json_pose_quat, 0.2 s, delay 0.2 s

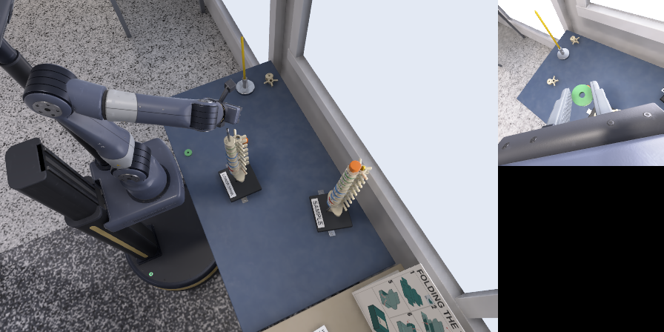R 414 6 432, 46 48 -75, 72 -69 0, 33. Base. Camera 253 -581 1287, 14 40 -91, 92 -39 -3
{"arm": {"position": [0.414, 0.006, 0.432], "rotation": [0.139, -0.859, -0.367, -0.329], "gripper": 0.033}, "base": [0.000, 0.000, 0.000]}

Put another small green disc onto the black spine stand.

{"arm": {"position": [0.378, -0.054, 0.465], "rotation": [0.140, -0.858, -0.370, -0.328], "gripper": 0.000}}
